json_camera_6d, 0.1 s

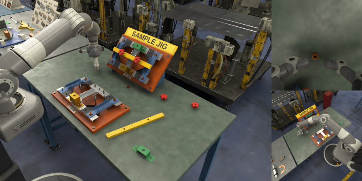R -282 -174 1530, -3 74 67, -24 -66 72, 30, tips 0 -28 158, 30 125 157, 0 26 160, -30 125 157. Base. Camera 812, 1 -80 -60
{"arm": {"position": [-0.282, -0.174, 1.530], "rotation": [-0.971, 0.136, -0.198, -0.238, -0.655, 0.717], "gripper": 0.030, "thumb": [0.000, -0.028, 0.158], "index": [0.030, 0.125, 0.157], "middle": [0.000, 0.026, 0.160], "ring": [-0.030, 0.125, 0.157]}, "base": [0.000, 0.000, 0.000]}

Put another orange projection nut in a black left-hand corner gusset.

{"arm": {"position": [-0.282, -0.169, 1.534], "rotation": [-0.964, 0.151, -0.219, -0.263, -0.652, 0.711], "gripper": 0.030, "thumb": [0.000, -0.028, 0.158], "index": [0.030, 0.125, 0.157], "middle": [0.000, 0.026, 0.160], "ring": [-0.030, 0.124, 0.157]}, "base": [0.000, 0.000, 0.000]}
